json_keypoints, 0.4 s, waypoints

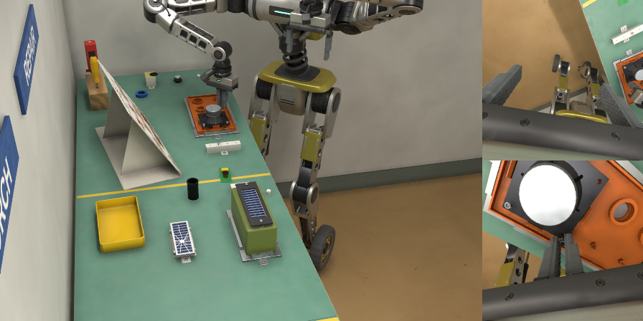R 238 -178 60, 1 1 -100, -7 -100 -1, 8. L 356 191 386, 0 0 -100, 0 -100 0, 110. Base. Camera 1948 805 1090, -74 -39 -54, -47 88 1
{"right": {"points": [236.8, -178.8, 180.0, 239.1, -163.8, 60.1, 237.0, -191.6, 59.8]}, "left": {"points": [355.7, 190.8, 505.7, 355.8, 125.7, 385.8, 355.5, 255.7, 385.6]}, "base": [0.0, 0.0, 0.000]}

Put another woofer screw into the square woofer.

{"right": {"points": [236.2, -180.2, 170.3, 238.4, -168.1, 50.5, 236.9, -188.0, 50.1]}, "left": {"points": [355.8, 190.8, 505.7, 355.9, 125.7, 385.8, 355.6, 255.7, 385.6]}}
